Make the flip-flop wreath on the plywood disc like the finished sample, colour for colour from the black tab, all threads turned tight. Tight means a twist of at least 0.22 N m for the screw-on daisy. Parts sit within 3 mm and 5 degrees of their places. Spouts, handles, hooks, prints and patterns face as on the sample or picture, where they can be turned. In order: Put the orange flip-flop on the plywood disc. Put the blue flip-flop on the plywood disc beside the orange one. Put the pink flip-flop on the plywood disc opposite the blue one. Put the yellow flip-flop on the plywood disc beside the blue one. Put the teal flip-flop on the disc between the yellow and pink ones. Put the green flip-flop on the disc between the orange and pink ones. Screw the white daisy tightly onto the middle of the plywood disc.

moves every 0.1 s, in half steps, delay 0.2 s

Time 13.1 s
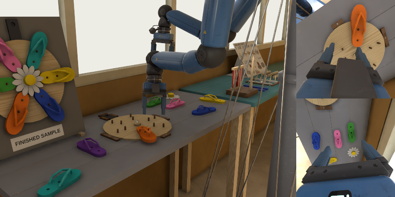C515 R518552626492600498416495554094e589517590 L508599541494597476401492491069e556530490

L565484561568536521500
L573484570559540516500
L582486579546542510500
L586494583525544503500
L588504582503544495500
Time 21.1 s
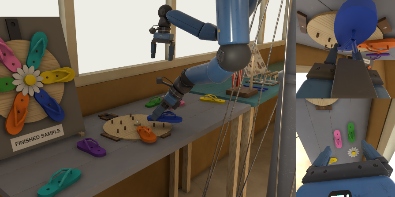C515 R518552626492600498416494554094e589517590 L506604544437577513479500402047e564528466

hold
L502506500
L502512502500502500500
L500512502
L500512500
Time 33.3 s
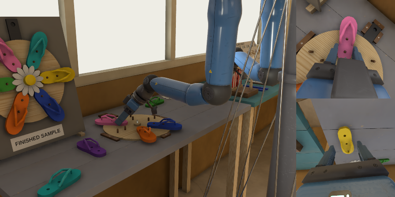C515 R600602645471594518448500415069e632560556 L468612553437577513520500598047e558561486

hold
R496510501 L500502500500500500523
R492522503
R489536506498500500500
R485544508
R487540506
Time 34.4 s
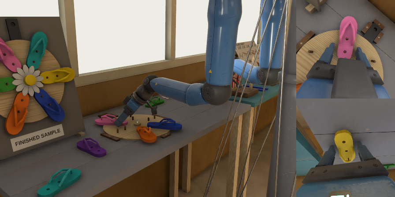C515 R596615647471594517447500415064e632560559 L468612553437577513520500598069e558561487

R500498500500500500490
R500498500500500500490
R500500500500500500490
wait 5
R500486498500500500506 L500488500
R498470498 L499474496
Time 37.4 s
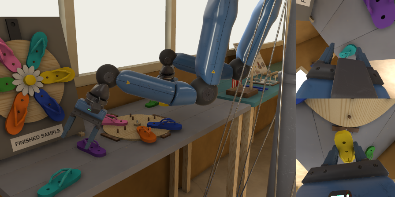C515 R519599580503596528410490542049e601556566 L441596458457588481590543493069e547560484

R449518453500530488500 L478522414490530461500
R465526467499522494500 L478518418495530466500
R481528482500512500500 L482512428498528474500
R495520493 L486506445499522482500
R502510500 L493502465499514490500
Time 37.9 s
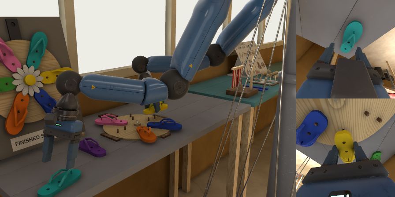C515 R505604567523594525425501566049e572539561 L435602434485597481593507463069e521552474

R502504502500500500500 L497500480499508496500
L499500492
L497498496
hold
hold
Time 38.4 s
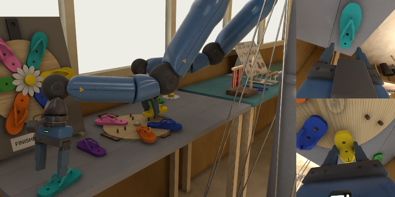C515 R505606567523594525425500567049e570538560 L433603427490598482589500454069e513546468

hold
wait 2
L502500502
R502498500
L500498502
hold
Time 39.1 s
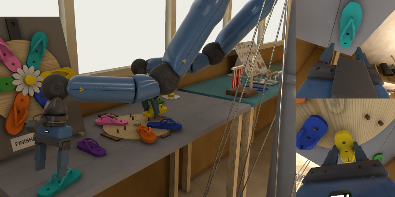C515 R505606567523594525425500567049e570538560 L433603427490598482589500454069e513546468

L500498500
hold
R500504500
R500510500
R500512500
R500512500
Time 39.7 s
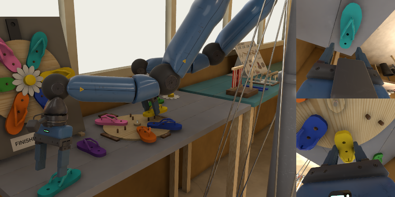C515 R505606567523594525425500567049e570538560 L433603427490598482589500454069e513546468

R500512500
R500514500
R500516500
R502514500
R500510500
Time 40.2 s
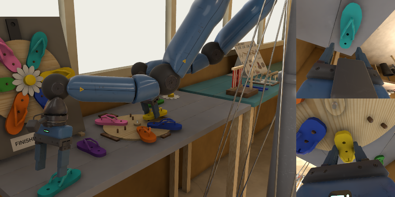C515 R505610567523594525425500567049e569537560 L433603427490598482589500454069e513546468

R500508500
R500504500
hold
hold
R500502500498502500520 L500510498500502500500
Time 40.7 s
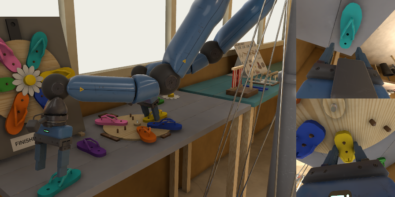C515 R505613567523594525425500567049e568536560 L433603427490598482589500454069e513546468

L497522494
R502502500500500500500 L497536492
L497544492
R500502502 L497540492
L495530495500500500460
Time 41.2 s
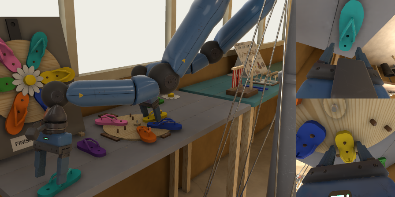C515 R505613567523594525426500567069e568536560 L433609426490598482588500453069e512546467

L497518496500500500460
L500508498500500500460
L500504500500500500460
L500500500500500500460
L500500502500500500490
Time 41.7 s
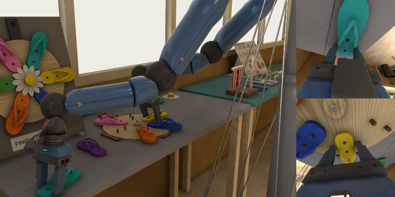C515 R505613567523594525426500567069e568536560 L432615424490598482588500453047e510544466

L500500502500500500490
L500500500500500500490
L500500500
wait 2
R500490502 L498488500500500500506
R500474502 L500472502
R503452508498492498500 L504448512
R507438519493480497497 L506432525500496502500
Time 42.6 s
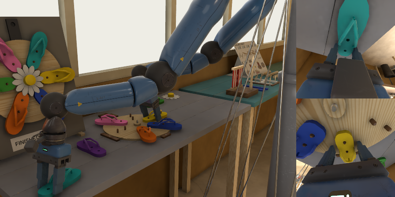C515 R505612567523594525426500567069e569537560 L432614424490598482588500453047e510544466

R514450540483456496500 L512438559499490506500
R519470560478434499500 L521456594499484508500
R520488570479424507500 L524472614500482516500
R518496570484422516497 L525484620503482522500
R520496568493422525497 L527490621508484527500
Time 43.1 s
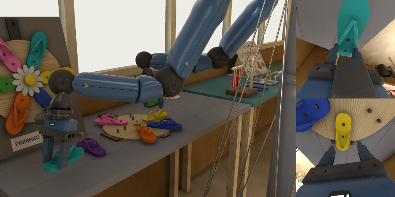C515 R507600575516596521408507539068e578544565 L435600437487597481591504459047e518550473

R519492564500422530500 L529490619510486531500
R519490562510424531497 L529492619516486528500
R517490564521426531500 L529496619520486525500
R517492564530428528500 L531498619521488519500
R517494564538430525500 L535500620524488513500
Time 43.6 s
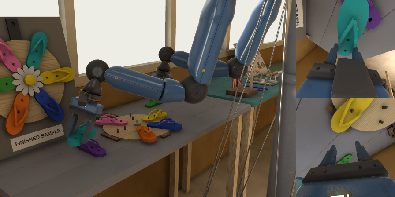C515 R513598594479597516407485466060e602556572 L442596471466593484592530475047e540559485

R517496566545432518500 L538502622523486505500
R517498566550434509500 L539504620522486495500
R517496566554436498500 L541508617516486486500
R518494568555438488500 L543510617511486478500
R518490568551440475500 L547510617506484473500
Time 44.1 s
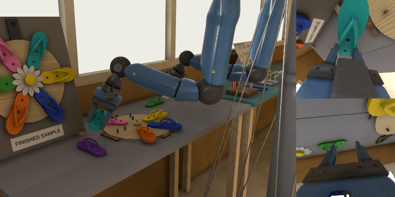C515 R518596612448582523453495412060e622560570 L453596504459591497591541495047e552560488

R518490568548440465500 L549510614499482468500
R518496568540440458500 L550510612493480467500
R517502566534440453500 L552510610487480467500
R517506566525438450500 L554508610484480470500
R517510564517436447500 L554504608484480476500
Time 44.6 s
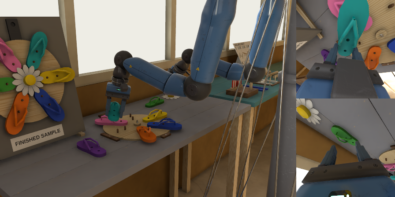C515 R523595631452583530515541410060e619560574 L466598535483598494598517512047e542559497

R517514562509434448500 L550504598489482481500
R519516562501432451500 L544510585492484489500
R519516562496430456500 L530520556495490495500
R517514564492428461500 L516526530500494498500
R517512566489426467500 L506522513
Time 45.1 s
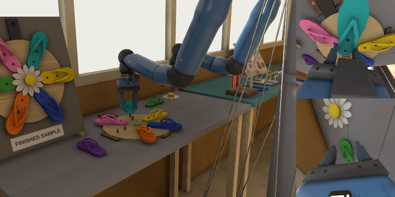C515 R528598650479596519580528447060e602553589 L480601563505598480596501529047e531551516

R517510564486424476500 L501512504
R518508558488428486500 L500506500
R516506552493438493500
R512504541495452497500
R508500529498466500500
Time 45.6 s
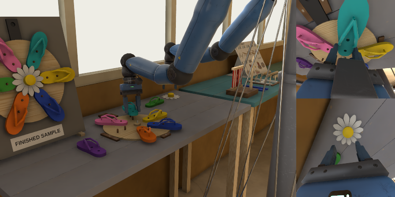C515 R532602667499600502599501513060e589539609 L482606567506598480595500531047e531550518

R506500515500480502500 L500498498
R503500508500490500500
R500500502500496500500
hold
hold
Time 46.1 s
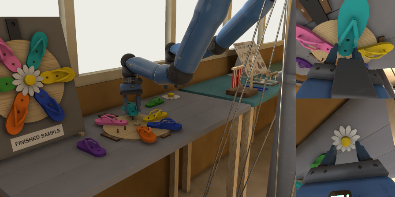C515 R535602675500600499591500541060e587533616 L482606567506598480595500531047e531550518

hold
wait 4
L500504500
L500510500500502500500
L498512500
L498512500
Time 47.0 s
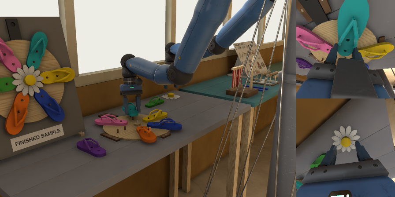C515 R535602675500600500591500541060e587533616 L482607567506598480595500531047e531550518

L500514500
L502516500
L502514500
L500514500
L500510500
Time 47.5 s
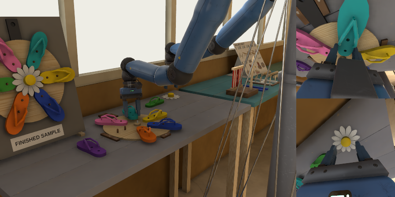C515 R534602675500600500591500541060e587533616 L482611567506598480595500530047e531550518

L500506500
hold
hold
L500500500500500500522
hold
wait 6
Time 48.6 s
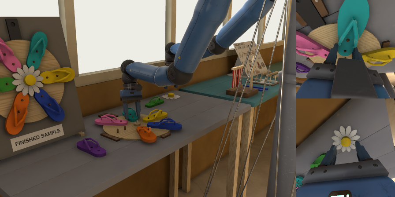C515 R535602675500600500591500541060e587533616 L482613567506598480595500530047e531550518

hold
L502500498
L502498498
L500488500
L500474502
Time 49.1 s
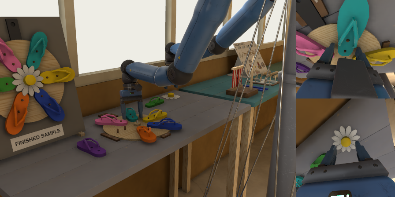C515 R534602675500600500591500541060e587533616 L482613567506598480595500530069e531550518

L503450508504504499500
L506432517512510500500
L512438543534520509500
L519454566555532518500
R502498498 L523466574563538529500
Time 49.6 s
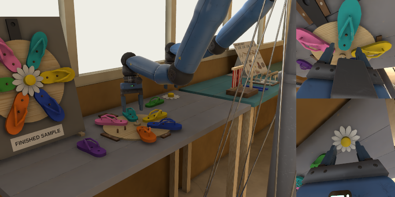C515 R534602675500600500591500541060e587533616 L483603569505599485596499527069e532551518

L523474578562538536500
L527484589551544531500
L531494603537550519500
L529512605519554493500
L526526599506556471500
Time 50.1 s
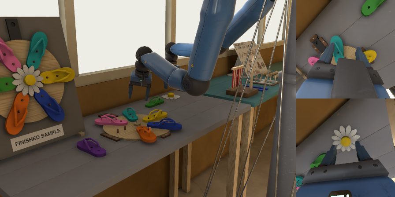C515 R535602674500600500591500541060e587534615 L489594590485591538598518494069e544558505

L522528586507550463500
L520522570511542464500
L515516550516532473500
L511510537518522483500
L507506523513512492500
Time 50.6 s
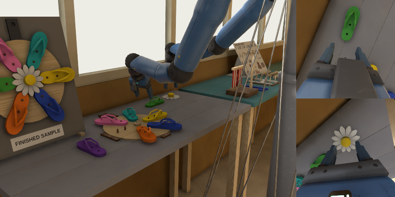C515 R534603675500600500591500541060e587534615 L496599615526584548587501451069e530548523

L504502512506506497500
R500500500 L501502504502502500500
L500502502
hold
hold
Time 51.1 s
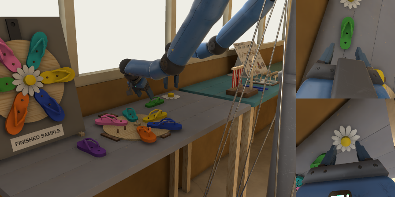C515 R535602675500600500591500541060e587534615 L498601621538577552581500441069e525543529

hold
hold
L505508505
L512520512
L519536523
L525544531
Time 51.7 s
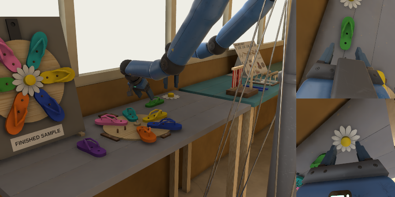C515 R535602675500600500591500541060e587534615 L499603622538577552581500441069e525543529

L520540527
L515532520500498500460
L510518513500498500460
L505508505500500502460
L502502502500500502460
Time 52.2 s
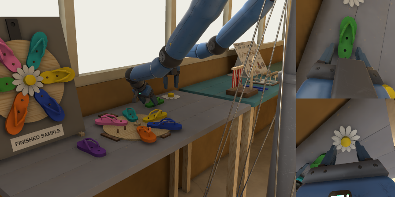C515 R535602675500600500591500541060e587534615 L504613629538576552581499442069e523537537

L502500500500500500460
L500500500500500500490
L500500500500500500490
L500500500500500500490
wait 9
L500490500500500500506
L500476498
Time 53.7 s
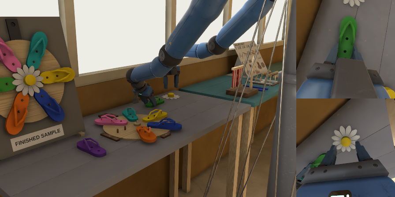C515 R535602675500600500591500541060e587534615 L504614629537577552581500442046e523536538

L497452494500496500500
L496436484500488500500
L492444469500472500500
L487460451502458498500
L484472442502448498500
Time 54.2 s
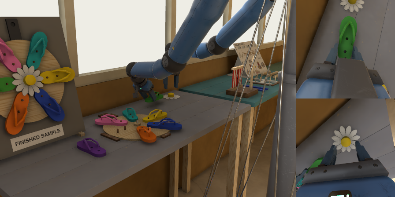C515 R534603675500600499591500541060e587534615 L503604628535577554584500445046e527542531

L480482428500436500500
L476490419500426500500
L474492415502422500500
L474492415500422500500
L472494413500422500500
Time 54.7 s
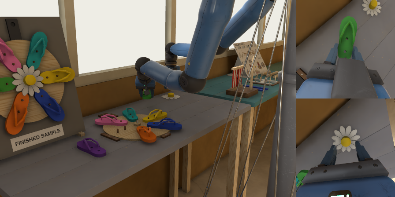C515 R534602675500600499591500541060e587533615 L498597610502577564600500497046e543557507

L472494413500420500500
L472496413500420502500
L472498413500420502500
L472502413500418500500
L471504411500418500500
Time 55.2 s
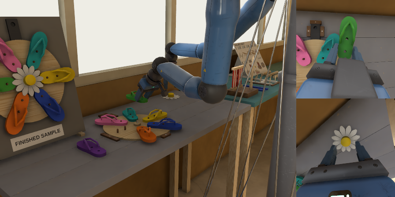C515 R535602675500600500591500541060e587533615 L491595586458577548575500566046e556561490

L473508411498420500500
L473508411498420500500
L471508411498418500500
L471510411498418500500
L472510413498420500500
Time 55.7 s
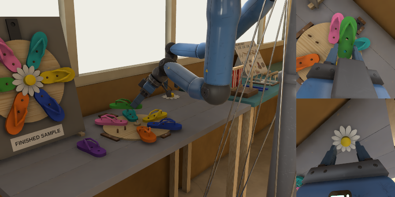C515 R535602675500600500591500541060e587534615 L483596561436577505507499600046e557561488

L474510417498424500500
L477512424500432500500
L481516438500444500500
L488524461498464500500
L495528480498482500500
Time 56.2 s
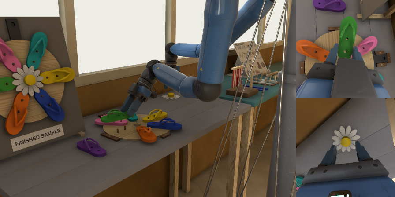C515 R535602675500600500591500541060e587534615 L476599538449577461439499579046e552560496

L499520494
L500510500
hold
hold
L502506500
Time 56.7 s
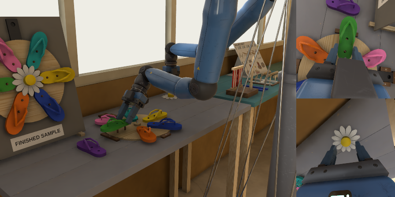C515 R535602675500600500591500541060e587534615 L474604533457576452426500567046e549559498

L502512502
L500512502
L500512500
L500514500
L500514500
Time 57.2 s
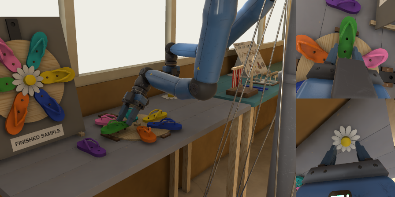C515 R535602675500600500591500541060e587534615 L474606533457576452426500567046e549559498

L500514500
L500514500
L500512500
L500508500
hold
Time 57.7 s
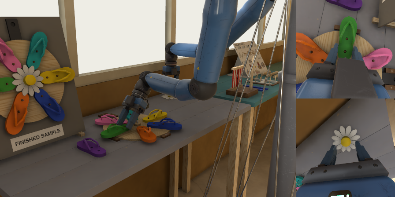C515 R535602675500600500591500541060e587534615 L474611533457576452426500567046e549559498

hold
R500510498 L500502500500500500523
R500522498
R502536498
R502544498
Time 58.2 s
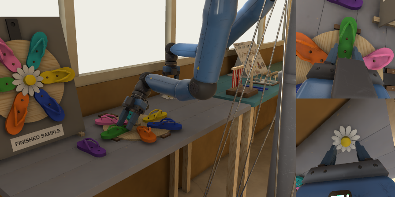C515 R535603674500600500591500541060e587533615 L474611533457576452426500567046e549559499

R500540500
R498528500502500500460
R500516500502500500460
R500508500500500500460
hold
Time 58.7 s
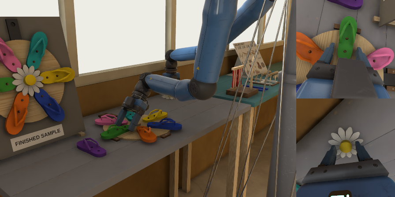C515 R535614674500600500591500541060e585531617 L474612533457576452426500567069e549559499

R500500500
R502500500500500500460
R502500500500500500490
R500500500500500502490
R500500500500500500490
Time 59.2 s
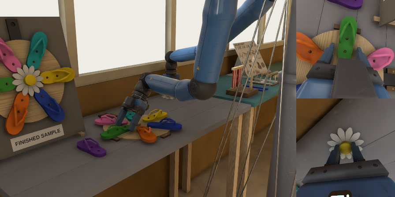C515 R535615674500600500591500541037e585530618 L474612533457576452426500567069e549559499

R500502500500500500500
hold
hold
hold
R500488500 L502488500
R500474498 L500472498502498500500
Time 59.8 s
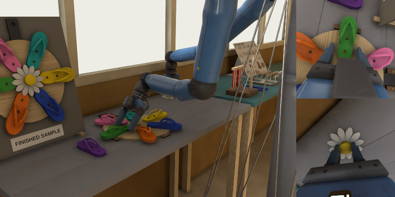C515 R535615674500600500591500541037e585530618 L474612533457576452426500567069e549559499

R497452490 L494452489508498501500
R492434475500502500500 L488438473519498503500
R480438442505504503500 L477442453542496508500
R469454411507504509500 L464454434561496516500
R463470394512504516500 L459462423568496521500
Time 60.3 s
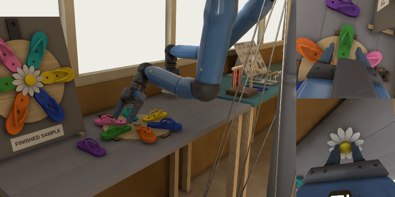C515 R533603671499600501592500540037e588536613 L472600529456581461425491565069e551560495

R460480389515504522500 L456464417562492524500
R460486389514504528500 L450470406544480522500
R460486391513506533500 L445480399524472515500
R458486391509506533500 L444490403516472512500
R456486387504504530500 L449494412514474510500
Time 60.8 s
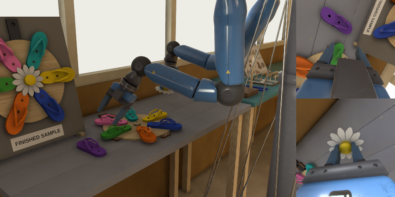C515 R523596641479597514592514537037e598551590 L460591505442582499425447540069e568560483

R455488385497502525500 L462494433514482510500
R457492385492502517500 L475496453514490512500
R459498385487502506500 L486496474509494509500
R460506387483502494500 L494498489505496503500
R458514389482502484500 L497500496
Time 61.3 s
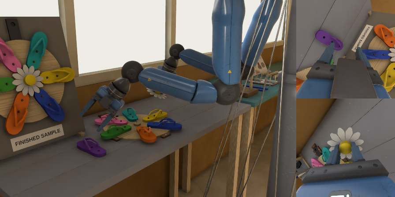C515 R511593609459590515588534533037e608558575 L449589487434576500426436518069e566560486

R456516389482502476500
R458516391486504470500
R460516391489504467500
R460514391491504467500
R462510392494506471500
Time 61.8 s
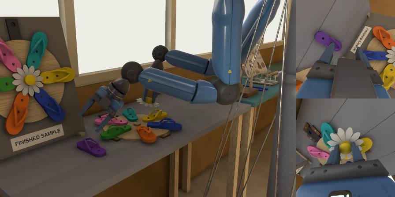C515 R499597578479598503595520526037e593553571 L448589486434575499426435517069e566560486

R466508402497506480500
R470508417500504488500
R480514442
R489520465 L500498500
R496518484
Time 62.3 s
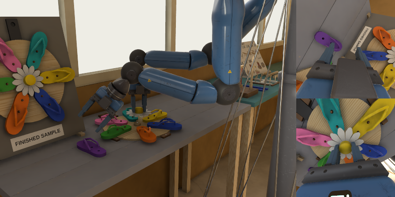C515 R489600551500600500598500521037e570538561 L448589486434575499426435517069e566560486

R500510498
R500504502500502500500
hold
hold
hold
